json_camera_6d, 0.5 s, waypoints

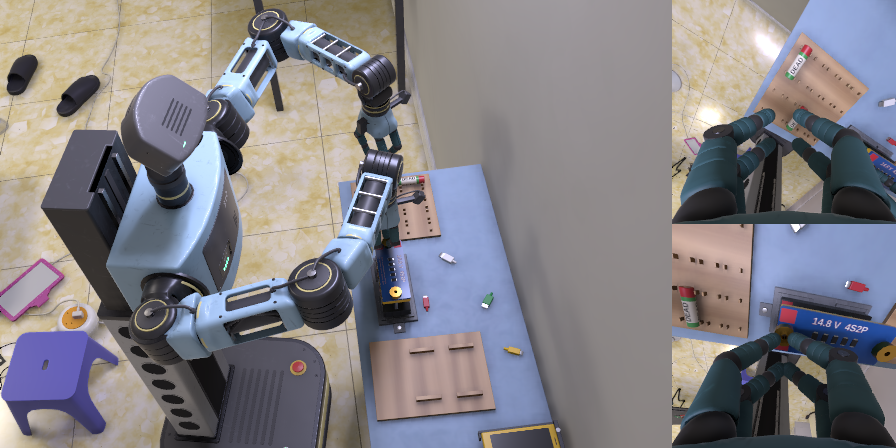R 92 33 1600, 2 62 79, 28 75 -60, 6, tips 18 -11 131, 19 12 131, -19 4 130, -19 -5 130. L 96 -163 1693, 9 60 79, 61 59 -52, 17, tips 19 17 131, 19 -17 131, -19 -17 130, -19 17 131. Base. Camera 1411, -9 -60 -80
{"right": {"position": [0.092, 0.033, 1.600], "rotation": [0.960, -0.230, 0.158, 0.279, 0.752, -0.597], "gripper": 0.006, "thumb": [0.018, -0.011, 0.131], "index": [0.019, 0.012, 0.131], "middle": [-0.019, 0.004, 0.130], "ring": [-0.019, -0.005, 0.130]}, "left": {"position": [0.096, -0.163, 1.693], "rotation": [0.785, -0.533, 0.316, 0.612, 0.593, -0.523], "gripper": 0.017, "thumb": [0.019, 0.017, 0.131], "index": [0.019, -0.017, 0.131], "middle": [-0.019, -0.017, 0.130], "ring": [-0.019, 0.017, 0.131]}, "base": [0.000, 0.000, 0.000]}

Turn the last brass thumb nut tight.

{"right": {"position": [0.099, 0.019, 1.613], "rotation": [0.516, 0.702, -0.490, -0.855, 0.455, -0.248], "gripper": 0.000, "thumb": [0.018, 0.020, 0.111], "index": [0.019, -0.031, 0.097], "middle": [-0.019, -0.033, 0.096], "ring": [-0.019, 0.032, 0.097]}, "left": {"position": [0.096, -0.162, 1.693], "rotation": [0.785, -0.533, 0.316, 0.613, 0.593, -0.522], "gripper": 0.017, "thumb": [0.019, 0.017, 0.131], "index": [0.019, -0.017, 0.131], "middle": [-0.019, -0.017, 0.130], "ring": [-0.019, 0.016, 0.130]}, "base": [0.000, 0.000, 0.000]}
